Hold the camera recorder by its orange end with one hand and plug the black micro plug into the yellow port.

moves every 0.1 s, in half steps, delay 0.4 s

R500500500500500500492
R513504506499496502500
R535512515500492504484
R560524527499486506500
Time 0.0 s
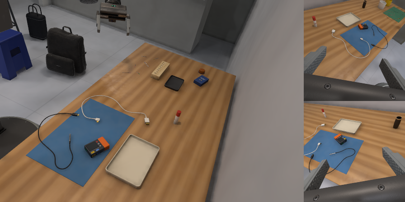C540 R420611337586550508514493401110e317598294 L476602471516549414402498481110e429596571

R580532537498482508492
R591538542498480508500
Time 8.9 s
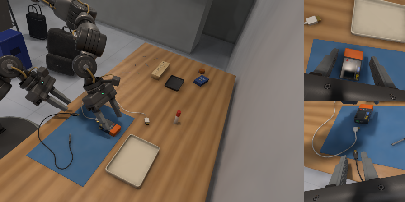C540 R447648401578562499499500400028e355661378 L490648386551581472452500412065e444591467

R506510501 L501508498
R502504501 L500504500
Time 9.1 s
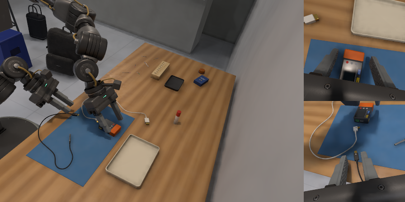C540 R450651401578562497497499400028e361655362 L492652385551581472452500412065e443593465

R502504501
R500502500
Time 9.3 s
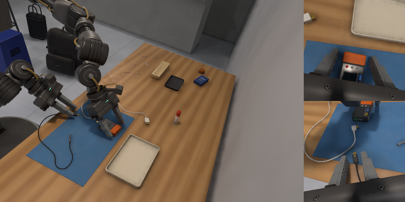C540 R452655400578562496495499400028e363651355 L493655384551581472452500412065e443594465

hold
R500500500500500500472 L500500500500500500465
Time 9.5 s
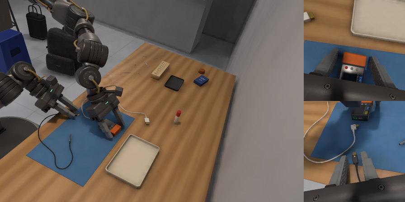C540 R452655401578562496495500400028e364650353 L493655384552581472452500412065e443594465

hold
hold
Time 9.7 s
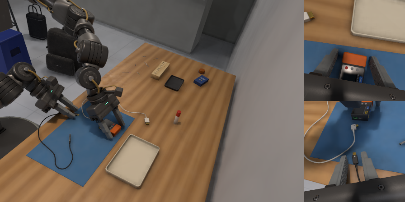C540 R452656401578562496495500400028e364650353 L493656384552581472452500412065e443594465

hold
hold
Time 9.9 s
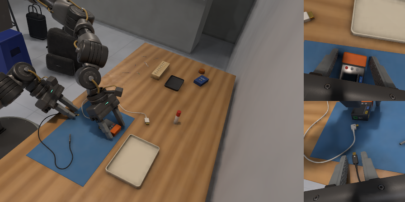C540 R452656401578562496495500400028e364650353 L493656384552581472452500412065e443594465

hold
hold
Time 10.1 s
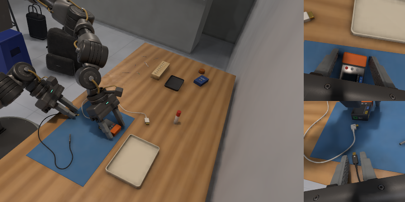C540 R452655401578562496495500400010e364650353 L493656384552581472452500412049e443594465

hold
R502496501 L500490500
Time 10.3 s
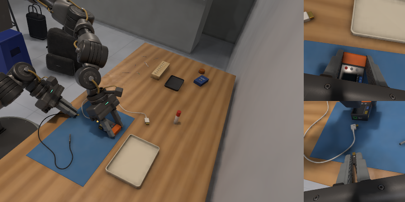C540 R452656401578562496495500400010e364650353 L493656384552581472452500412044e443594465

R502490501 L499480502500502500500
R504482502 L498474508500518500500
R506480501500496500500 L499478515500536500500
R518482504500490500500e500520545 L498486523500552500500
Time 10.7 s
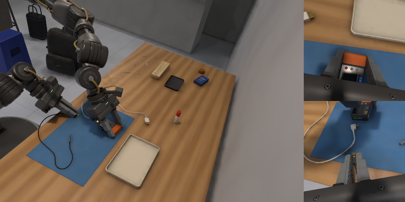C540 R453655401578562496495500400010e364650353 L493655384552581472452500412044e443594465

R529490505500486500500e506508529 L497494525500558500500
R538494505500482500500e516496517 L496498527500560500500
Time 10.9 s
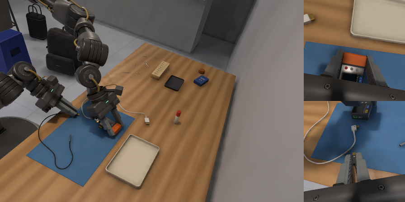C540 R453654400578563496495500400010e363652357 L493653384551581470449500414044e444593466

R540498504500480500500e522490506 L494500526499560502500
R542498505501478498500e526484497 L492504530497560501500
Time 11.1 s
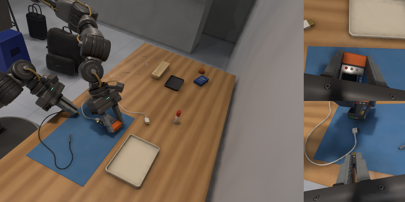C540 R454652401578563499498500400010e363654363 L493651387546581462436501423044e447592473

R539500506500480500500 L492508530498558499500
R533500505500484500500 L494510526498550499500
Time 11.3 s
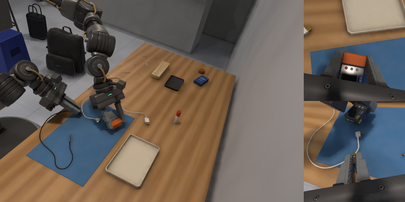C540 R458652401578563503504500400010e364654365 L492651389537581454422501438044e450592480

R524498505500488500500 L494508517500536500500
L495506511500520500500
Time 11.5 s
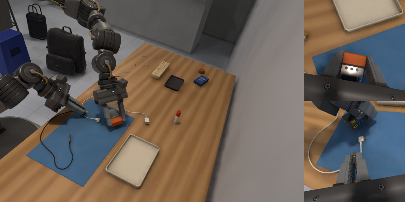C540 R462652402578562509511500401010e366653365 L491652392527581447411500454044e451592486

R503498499501496498500
hold
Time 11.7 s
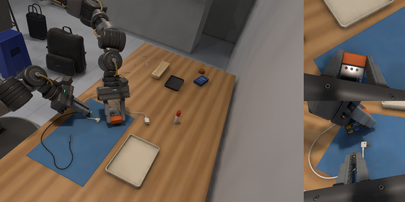C540 R466652403577563513517500401010e369651364 L491653395518580443404501471044e452591490

R500500500
hold
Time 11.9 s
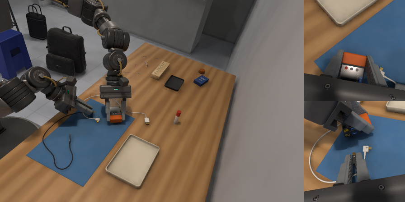C540 R467652403576563515520500402010e370650364 L490653396513580441402501479044e452591490

hold
R513500509
